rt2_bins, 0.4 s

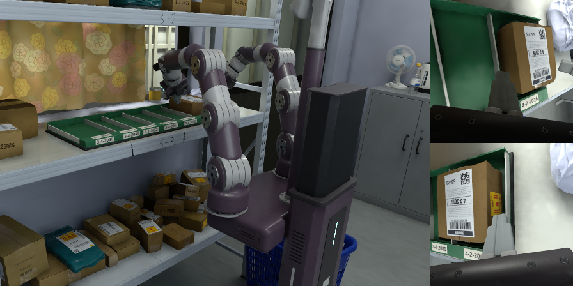R 538 -285 607, 43 38 -82, 13 -93 -35, 0. L 544 -79 615, 36 -57 -74, -33 -82 47, 0. Base. Camera -564 1040 956, 60 -74 -31, -76 -64 7

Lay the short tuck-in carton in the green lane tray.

0 85 118 132 114 112 146 255 90 208 128 132 89 106 254 128 128 128
